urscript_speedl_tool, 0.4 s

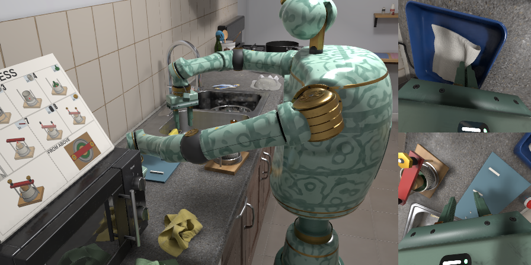R -79 540 1359, 0 100 0, -89 0 -45, 42. L -292 697 1145, -37 92 11, 88 38 -28, 3. Base. Camera 726, -1 39 92, 100 4 0

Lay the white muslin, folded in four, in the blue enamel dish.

speedl(in_tool([0.000, 0.000, 0.000, 0.00, 0.00, 0.00]), a=5) # right
rq_move(157) # right
speedl(in_tool([-0.001, -0.029, 0.014, 0.09, 0.01, 0.02]), a=5) # left
rq_move(255) # left
set_base([0.000, 0.000, 0.000])
